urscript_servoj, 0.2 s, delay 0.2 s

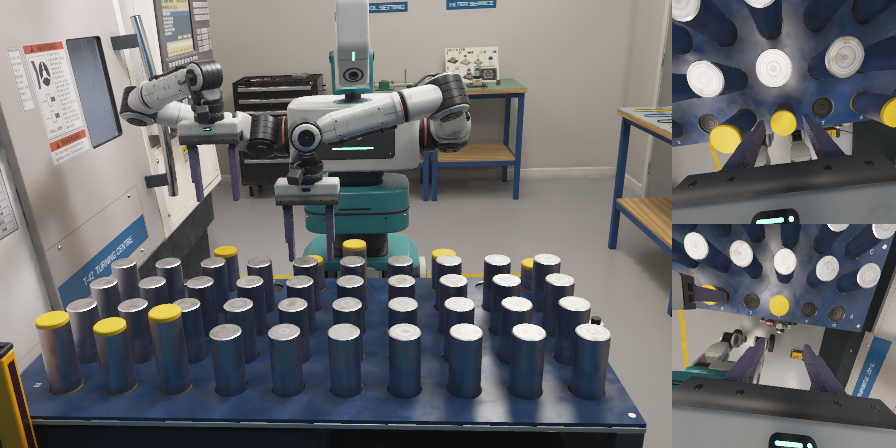R joints 136 64 -105 117 119 -104 54, 344 -290 193, 0 0 -100, 0 -100 0, 70. L joints 115 -3 -107 80 -61 78 -103, 416 -81 78, 0 0 -100, 0 -100 0, 70. Torso joints 383. Camera 1624 85 579, -94 -9 -34, -8 100 -4
servoj([2.3690, 1.1247, -1.8409, 2.0408, 2.0835, -1.8184, 0.9356]) # right
rq_move(116) # right
servoj([2.0118, -0.0592, -1.8624, 1.3999, -1.0695, 1.3572, -1.8019]) # left
rq_move(116) # left
set_torso([0.383])

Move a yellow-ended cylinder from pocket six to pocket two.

servoj([1.9305, -0.0732, -1.9197, 1.4242, -1.1384, 1.2738, -1.7726]) # left
rq_move(184) # left
